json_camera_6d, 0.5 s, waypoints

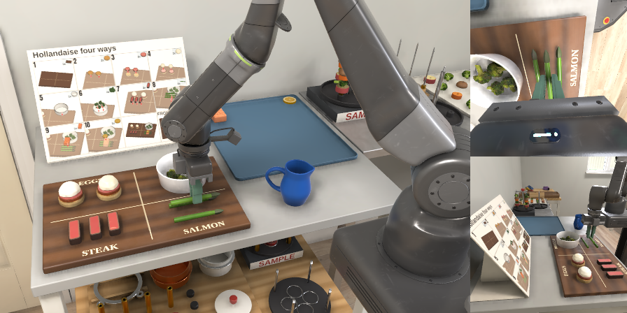R -89 88 1012, -2 83 56, 33 53 -78, 12. Base. Camera 696, 3 -83 -55
{"arm": {"position": [-0.089, 0.088, 1.012], "rotation": [0.944, -0.165, 0.285, 0.328, 0.531, -0.781], "gripper": 0.012}, "base": [0.000, 0.000, 0.000]}

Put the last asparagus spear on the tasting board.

{"arm": {"position": [-0.089, 0.111, 1.028], "rotation": [0.944, -0.162, 0.288, 0.329, 0.530, -0.781], "gripper": 0.011}, "base": [0.000, 0.000, 0.000]}
